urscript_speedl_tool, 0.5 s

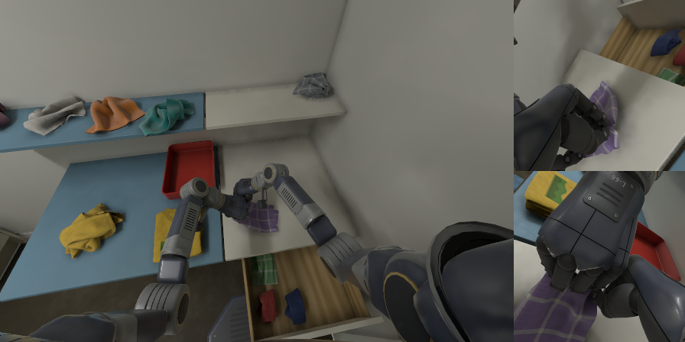R -55 720 394, -1 100 0, -98 -1 18, 0, tips 22 51 120, 22 62 127, 4 43 120, -12 49 122, -27 51 109. L -68 717 322, 9 98 16, -98 7 18, 0, tips 16 -37 123, 23 -50 126, 5 -46 125, -12 -47 122, -27 -49 109. Base. Head -10 52. Camera 1549, 0 79 61, 100 0 0

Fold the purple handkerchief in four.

speedl(in_tool([0.000, -0.005, -0.009, 0.00, 0.00, -0.02]), a=5) # right
rq_move(255) # right
set_thumb([0.000, 0.000, 0.000]) # right
set_index([0.000, 0.000, 0.000]) # right
set_middle([0.000, 0.000, 0.000]) # right
set_ring([0.000, 0.000, 0.000]) # right
set_little([0.000, -0.002, 0.000]) # right
speedl(in_tool([0.000, -0.008, -0.009, 0.00, 0.00, -0.02]), a=5) # left
rq_move(255) # left
set_thumb([0.000, 0.000, 0.000]) # left
set_index([0.000, 0.000, 0.000]) # left
set_middle([0.000, 0.000, 0.000]) # left
set_ring([0.000, 0.000, 0.000]) # left
set_little([0.000, 0.000, 0.000]) # left
set_base([0.000, 0.000, 0.000])
set_head([0.00, 0.00])
